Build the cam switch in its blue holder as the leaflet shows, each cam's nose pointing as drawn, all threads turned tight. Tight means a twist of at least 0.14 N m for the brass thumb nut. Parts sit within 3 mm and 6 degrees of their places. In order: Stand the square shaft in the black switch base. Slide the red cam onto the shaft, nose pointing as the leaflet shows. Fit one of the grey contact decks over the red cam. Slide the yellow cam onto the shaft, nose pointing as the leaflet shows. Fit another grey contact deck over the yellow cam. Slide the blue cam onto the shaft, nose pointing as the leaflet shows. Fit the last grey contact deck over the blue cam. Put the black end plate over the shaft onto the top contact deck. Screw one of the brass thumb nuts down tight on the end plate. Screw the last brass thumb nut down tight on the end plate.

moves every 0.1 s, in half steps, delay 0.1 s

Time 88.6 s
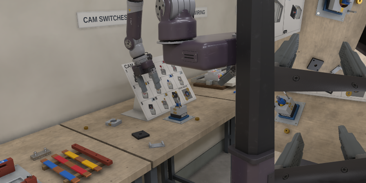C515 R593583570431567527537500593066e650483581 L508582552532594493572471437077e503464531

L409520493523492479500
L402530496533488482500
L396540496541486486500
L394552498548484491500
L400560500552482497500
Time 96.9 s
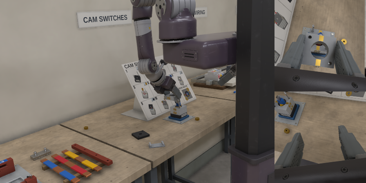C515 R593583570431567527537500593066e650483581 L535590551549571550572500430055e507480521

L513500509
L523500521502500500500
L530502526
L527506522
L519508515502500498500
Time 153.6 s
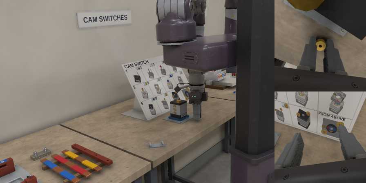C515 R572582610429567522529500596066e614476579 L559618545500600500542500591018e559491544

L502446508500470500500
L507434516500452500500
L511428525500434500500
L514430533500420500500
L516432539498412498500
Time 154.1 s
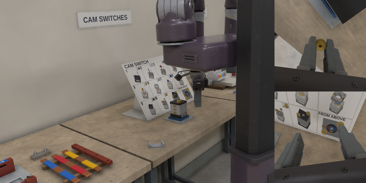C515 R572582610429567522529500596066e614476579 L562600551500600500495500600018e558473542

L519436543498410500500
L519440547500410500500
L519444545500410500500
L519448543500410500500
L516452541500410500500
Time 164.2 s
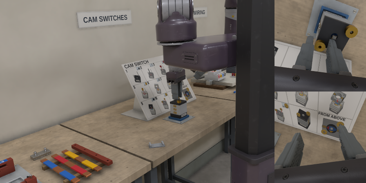C515 R572582610429567522529500596066e614476579 L540597563501600499449500414027e538472545

L498498498500380500500
L500498496498378500500
L500498498498376500500
L500498498500378500500
L500500496500380500500
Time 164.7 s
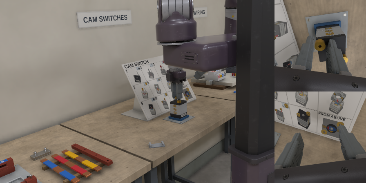C515 R572582610429567522529500596066e614476579 L540597563501600499555499416027e538471547

L500498496500386500473
L498498498500428500500
L498500498500472500500
L500500498
L500500498500508500500
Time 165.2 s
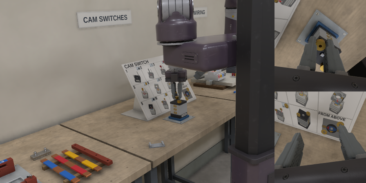C515 R572582610429567522529500596066e614476579 L540597563501600500595499468018e538471548

L500500498500550500500
L500500498502594500500
L500500498502618500500
L500500498502622500500
L500500498502624500500
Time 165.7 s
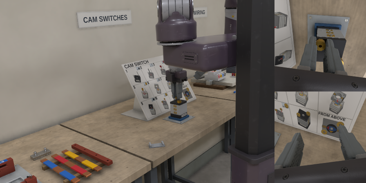C515 R572582610429567522529500596066e614476579 L540597563501600500554499416018e538471547

L500500498502624500500
L500500498502622500500
L500500498502624500500
L500500498502622500500
L500500498502622502500
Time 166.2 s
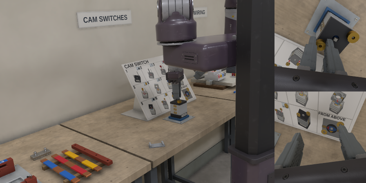C515 R572582610429567522529500596066e614476579 L540597563501600499438500421018e538472546

L500500496502622502500
L500500496502624500500
L500500496502622500500
L498500498502622500500
L498500498502624500500
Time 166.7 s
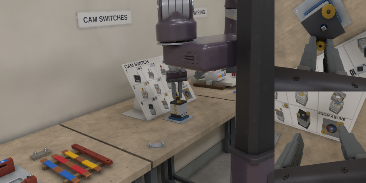C515 R572582610429567522529500596066e614476579 L540597563501600500400501509018e538472545

L498500498502622502500
L498500498502622502500
L498500498502622502500
L498500498502622500500
L498500498502622500500
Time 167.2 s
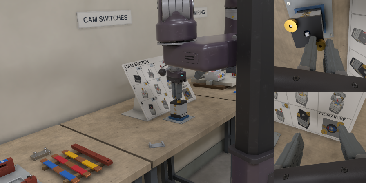C515 R572582610429567522529500596066e614476579 L540597563501600500464501593018e537472544

L500500498502624502500
L500500498502622502500
L500500498502620500500
L498500498502620500500
L498500498502624500500
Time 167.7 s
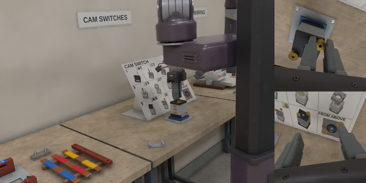C515 R572582610429567522529500596066e614476579 L540597563501600499575500566018e537473543

L500500498502614500500
L500500498502572500500
L500500498502528498500
hold
hold
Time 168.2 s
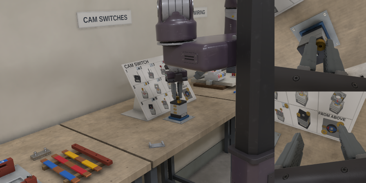C515 R572582610429567522529500596066e614476579 L540597563501600499599499517018e537473543

hold
L500500498500450500510
L500498498500400500509
L500498498500378500500
Re500500502 L498498496500376500500e498502494
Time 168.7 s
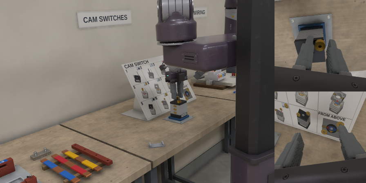C515 R572582610429567522529500596066e614476579 L540597564501600500581500558027e537473543

L498498496500376498500
L500498496498378498500
L500498498498380500500
L500500498498376500500
L500498498500376500500
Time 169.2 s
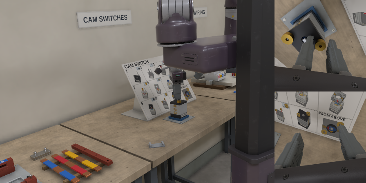C515 R572582610429567522529500596066e614476579 L540597563501600499484501599027e537473542

L500498498500376498500
L500498496498378498500
L498498496498378500500
L498498496498378500500
L500498498500378500500
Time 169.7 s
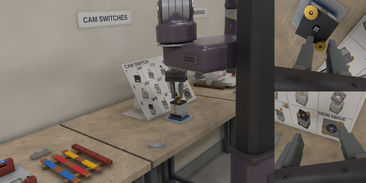C515 R572582610429567522529500596066e614476579 L540597563501600499404501529027e537472543

L500500498500380500500
L500500498500378498500
L500498498500378498500
L498498498498378498500
L500498498498376500500
